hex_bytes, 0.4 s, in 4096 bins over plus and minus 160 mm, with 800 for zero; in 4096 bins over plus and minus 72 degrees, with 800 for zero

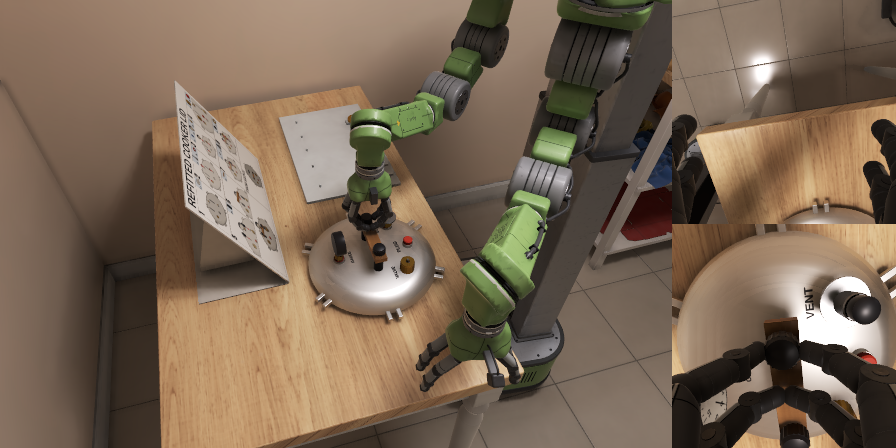R 48 840 821, 0 100 0, 99 0 16, 21, tips 19 -19 146, 18 17 146, -18 7 142, -18 -6 142. L 195 792 419, 0 100 1, -100 0 -7, 126, tips 18 74 147, 18 -74 147, -18 -74 147, -18 74 147. Base. Camera 1730, -2 72 70, 100 3 0

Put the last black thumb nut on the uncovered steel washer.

8347538047F77F9D5AF37800800800800800800800800800800800800800800800800800800000800800800800800800800800800800800800800800800
